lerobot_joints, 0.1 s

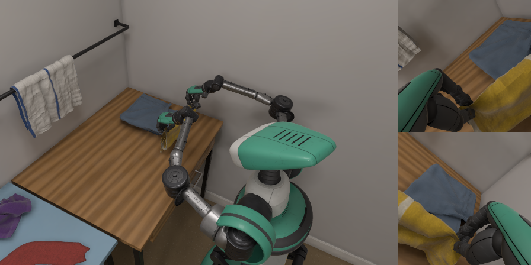R joints 108 76 -92 89 83 -51 12, 609 -427 1009, 15 1 -99, 99 7 15, 0, tips 17 34 125, 22 50 125, 8 48 125, -12 47 122, -28 49 110. L joints 97 -10 -78 62 39 -80 68, 605 -183 1010, 19 -1 -98, -98 7 -19, 0, tips 17 -36 125, 22 -50 126, 8 -50 126, -13 -47 122, -28 -49 109. Torso joints 218. Base. Camera 23 683 1952, 31 -67 -67, -87 -49 9
{"right_j1.pos": 107.9, "right_j2.pos": 76.0, "right_j3.pos": -92.2, "right_j4.pos": 89.3, "right_j5.pos": 83.2, "right_j6.pos": -51.3, "right_j7.pos": 12.1, "right_grip.pos": 0, "right_thumb_x.pos": 17.1, "right_thumb_y.pos": 34.3, "right_thumb_z.pos": 124.5, "right_index_x.pos": 21.8, "right_index_y.pos": 50.0, "right_index_z.pos": 125.3, "right_middle_x.pos": 7.8, "right_middle_y.pos": 47.6, "right_middle_z.pos": 125.5, "right_ring_x.pos": -12.3, "right_ring_y.pos": 47.2, "right_ring_z.pos": 122.0, "right_little_x.pos": -27.8, "right_little_y.pos": 48.9, "right_little_z.pos": 109.6, "left_j1.pos": 97.2, "left_j2.pos": -10.3, "left_j3.pos": -78.4, "left_j4.pos": 62.3, "left_j5.pos": 38.9, "left_j6.pos": -80.5, "left_j7.pos": 67.5, "left_grip.pos": 0, "left_thumb_x.pos": 17.1, "left_thumb_y.pos": -35.6, "left_thumb_z.pos": 124.5, "left_index_x.pos": 21.6, "left_index_y.pos": -50.4, "left_index_z.pos": 125.7, "left_middle_x.pos": 8.4, "left_middle_y.pos": -50.0, "left_middle_z.pos": 125.7, "left_ring_x.pos": -12.7, "left_ring_y.pos": -47.1, "left_ring_z.pos": 122.0, "left_little_x.pos": -28.0, "left_little_y.pos": -48.6, "left_little_z.pos": 109.4, "t1.pos": 217.7, "forward.pos": 0.0, "left.pos": 0.0, "turn_left.pos": 0.0}

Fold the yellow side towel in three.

{"right_j1.pos": 106.5, "right_j2.pos": 80.2, "right_j3.pos": -93.1, "right_j4.pos": 94.2, "right_j5.pos": 81.5, "right_j6.pos": -47.7, "right_j7.pos": 13.7, "right_grip.pos": 0, "right_thumb_x.pos": 19.8, "right_thumb_y.pos": 69.3, "right_thumb_z.pos": 107.6, "right_index_x.pos": 18.9, "right_index_y.pos": 32.5, "right_index_z.pos": 116.2, "right_middle_x.pos": 4.7, "right_middle_y.pos": 37.4, "right_middle_z.pos": 119.5, "right_ring_x.pos": -12.3, "right_ring_y.pos": 47.9, "right_ring_z.pos": 122.0, "right_little_x.pos": -27.8, "right_little_y.pos": 48.8, "right_little_z.pos": 109.6, "left_j1.pos": 98.5, "left_j2.pos": -8.3, "left_j3.pos": -83.8, "left_j4.pos": 67.7, "left_j5.pos": 40.4, "left_j6.pos": -80.0, "left_j7.pos": 73.7, "left_grip.pos": 0, "left_thumb_x.pos": 19.8, "left_thumb_y.pos": -71.3, "left_thumb_z.pos": 107.2, "left_index_x.pos": 18.6, "left_index_y.pos": -29.4, "left_index_z.pos": 115.5, "left_middle_x.pos": 5.3, "left_middle_y.pos": -39.2, "left_middle_z.pos": 119.9, "left_ring_x.pos": -12.6, "left_ring_y.pos": -46.6, "left_ring_z.pos": 121.8, "left_little_x.pos": -27.9, "left_little_y.pos": -48.5, "left_little_z.pos": 109.4, "t1.pos": 216.0, "forward.pos": 0.0, "left.pos": 0.0, "turn_left.pos": 0.0}
